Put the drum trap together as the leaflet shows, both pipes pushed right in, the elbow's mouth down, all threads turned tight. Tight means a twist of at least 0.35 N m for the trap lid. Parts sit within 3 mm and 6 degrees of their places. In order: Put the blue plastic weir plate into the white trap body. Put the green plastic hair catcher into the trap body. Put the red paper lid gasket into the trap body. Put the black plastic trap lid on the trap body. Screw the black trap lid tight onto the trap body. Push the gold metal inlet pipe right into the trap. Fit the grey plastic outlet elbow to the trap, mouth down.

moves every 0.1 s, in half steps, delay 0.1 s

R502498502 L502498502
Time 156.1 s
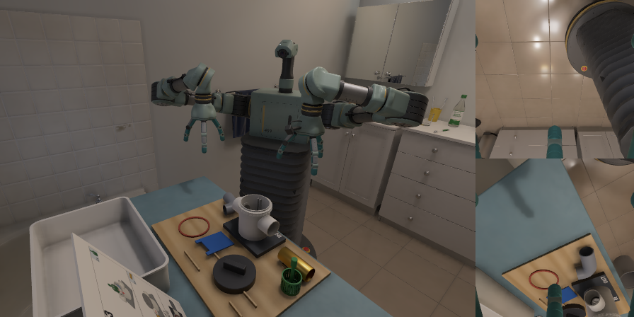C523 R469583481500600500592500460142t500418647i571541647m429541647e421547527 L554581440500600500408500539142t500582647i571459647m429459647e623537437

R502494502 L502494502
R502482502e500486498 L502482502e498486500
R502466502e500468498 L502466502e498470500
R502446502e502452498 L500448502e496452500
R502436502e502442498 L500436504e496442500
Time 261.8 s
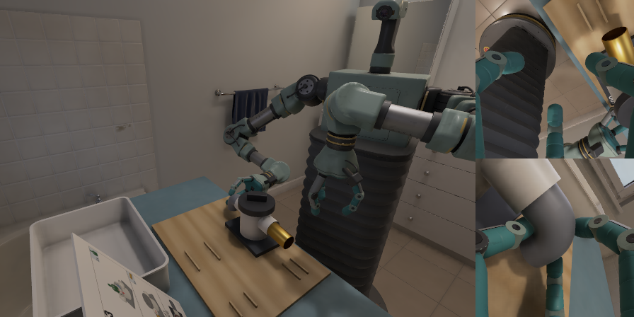C523 R498614428429509431433464565039t500471647i524513646m476514646e500590523 L555584380500600500415500447066t500541647i535480647m464480647e617533349

R502496500
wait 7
Rt500512496i496494498m506493497
R504498500t500504498i498498499m502497499
R506498498t500499500i501500500m499500500
Rt500498500i502501500m498500500
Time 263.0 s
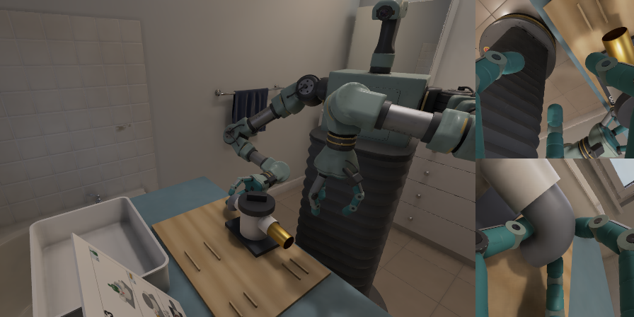C523 R498614428429509430432464564040t500471646i524513646m476514646e500590523 L555584380500600500415500447066t500541647i535480647m464480647e617533349

Rt500497500i503501500m497501500
Rt500496500i504501500m496501500
Rt500494500i506503500m495502500
Rt500495500m495502500
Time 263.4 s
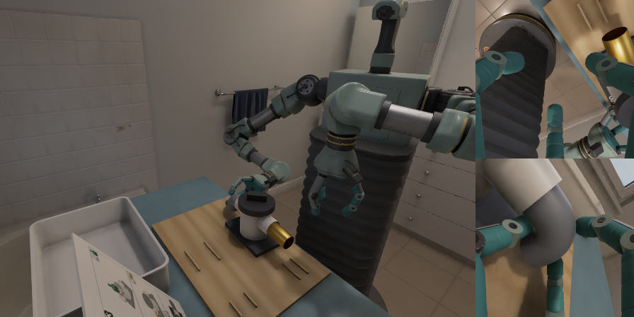C523 R499614428429509430432464564048t500467647i527515646m472516646e500590523 L555584380500600500415500447066t500541647i535480647m464480647e617533349

Rt500497500m497502500
Rt500499500i501501501
Rt500501500
hold
R504496502
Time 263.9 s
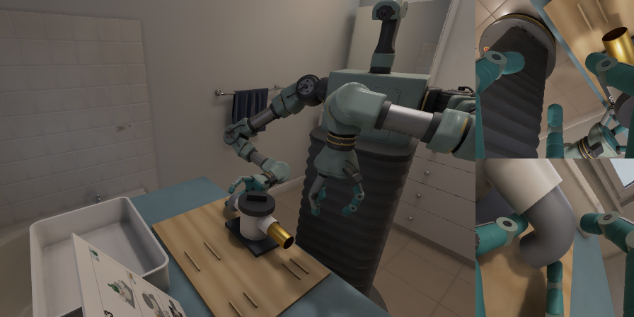C523 R498614428429509430432464564056t500464647i531518647m469518646e500590523 L555584380500600500415500447066t500541647i535480647m464480647e617533349

R508496507
R513496513
R520494522500502500500
R524492532
R520486548500504500500
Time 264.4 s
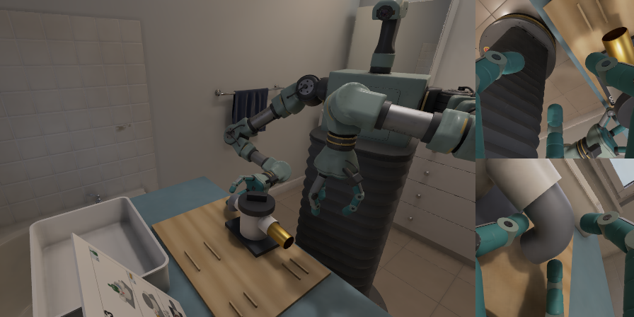C523 R500614429429509431433464565056t500464647i531518647m469518646e500591524 L555584380500600500415500447066t500541647i535480647m464480647e617533349

R511482565500506500500
R500474584500508500500
R491470600500508500500
R489470595500508500500
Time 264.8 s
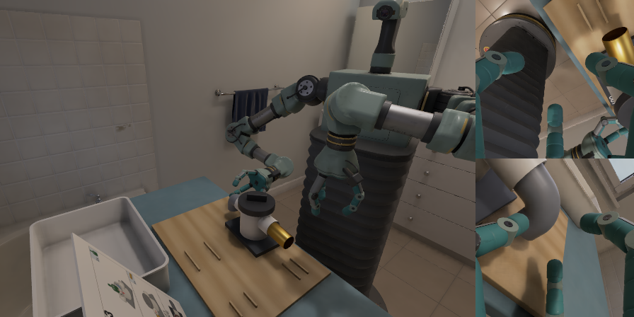C523 R501611440426510433434464567056t500464647i531518647m469518646e501587533 L555584380500600500415500447066t500541647i535480647m464480647e617533349

R490474579
R494482550
R498488526
R501494510500502502500
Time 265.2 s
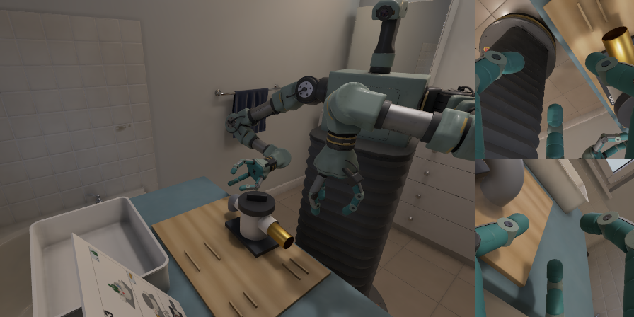C523 R500608452425510435436464568056t500464647i531518647m469518646e501580541 L555584380500600500415500447066t500541647i535480647m464480647e617533349

hold
hold
hold
hold
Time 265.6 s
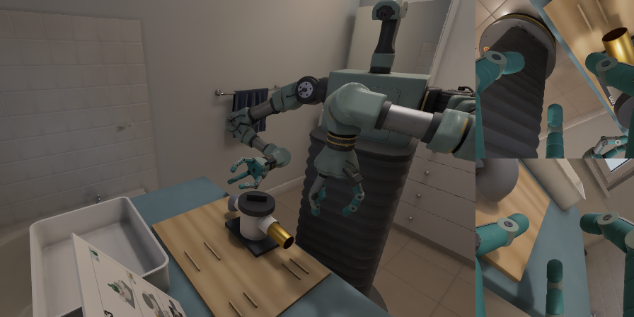C523 R499607453424509435437464569056t500464647i531518647m469518646e501580541 L555584380500600500415500447066t500541647i535480647m464480647e617533349

hold
L502496500
hold
hold
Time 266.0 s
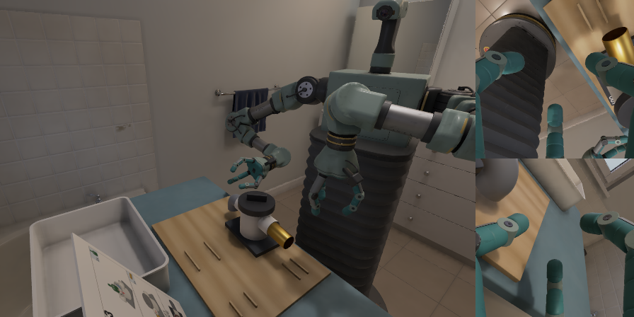C523 R500607453424509436437464569056t500464647i531518647m469518646e501580541 L555584380500600500415500447066t500541647i535480647m464480647e617533349

hold
hold
hold
hold
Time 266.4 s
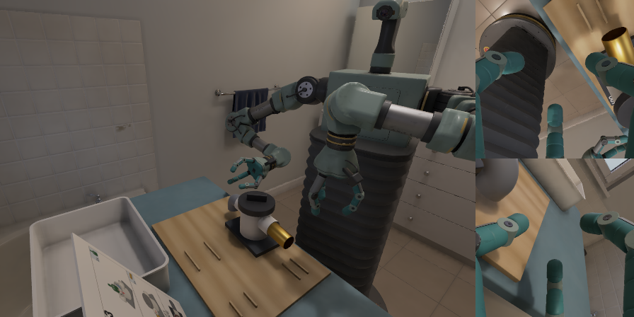C523 R499607453424509436437464569056t500464647i531518647m469518646e501580541 L555584380500600500415500447066t500541647i535480647m464480647e617533349

done
